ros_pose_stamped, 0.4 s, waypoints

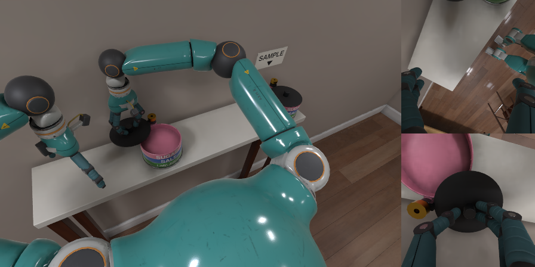R 511 61 101, 0 1 -100, -25 97 1, 27, tips 0 -22 145, 12 22 147, -12 20 147. L 374 227 150, -1 1 -100, -87 -50 0, 126, tips 0 88 137, 12 -87 138, -12 -87 138. Base. Camera -36 116 651, 56 -35 -75, -47 -88 6
right_pose: {position: {x: 0.5108, y: 0.0609, z: 0.1013}, orientation: {x: 0.128, y: -0.992, z: -0.004, w: 0.001}}
right_gripper: {position: 0.0266}
right_thumb: {thumb_x: 0.0000, thumb_y: -0.0224, thumb_z: 0.1452}
right_index: {index_x: 0.0115, index_y: 0.0222, index_z: 0.1465}
right_middle: {middle_x: -0.0115, middle_y: 0.0204, middle_z: 0.1469}
left_pose: {position: {x: 0.3737, y: 0.2272, z: 0.1503}, orientation: {x: -0.865, y: 0.501, z: 0.004, w: 0.001}}
left_gripper: {position: 0.1261}
left_thumb: {thumb_x: 0.0000, thumb_y: 0.0881, thumb_z: 0.1369}
left_index: {index_x: 0.0115, index_y: -0.0868, index_z: 0.1381}
left_middle: {middle_x: -0.0115, middle_y: -0.0868, middle_z: 0.1382}
base: {forward: 0.0000, left: 0.0000, turn_left: 0.000}

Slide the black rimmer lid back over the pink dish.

right_pose: {position: {x: 0.5108, y: 0.0610, z: 0.1012}, orientation: {x: 0.129, y: -0.992, z: -0.004, w: 0.001}}
right_gripper: {position: 0.0127}
right_thumb: {thumb_x: 0.0000, thumb_y: -0.0162, thumb_z: 0.1452}
right_index: {index_x: 0.0115, index_y: 0.0143, index_z: 0.1465}
right_middle: {middle_x: -0.0115, middle_y: 0.0111, middle_z: 0.1469}
left_thumb: {thumb_x: 0.0000, thumb_y: 0.0881, thumb_z: 0.1367}
left_index: {index_x: 0.0115, index_y: -0.0869, index_z: 0.1380}
left_middle: {middle_x: -0.0115, middle_y: -0.0869, middle_z: 0.1381}
base: {forward: 0.0001, left: 0.0000, turn_left: 0.000}
